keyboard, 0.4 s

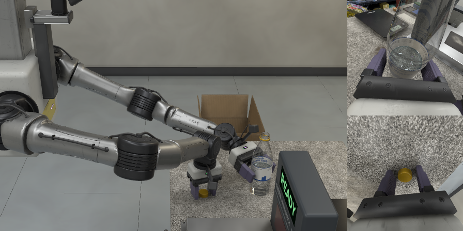R 101 940 1248, 0 100 0, -94 0 -34, 48. L 279 878 1269, 57 27 -78, -81 0 -59, 79. Camera 954, 0 47 88, 100 -1 0

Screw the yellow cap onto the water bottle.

R> x40 L> f1 s1
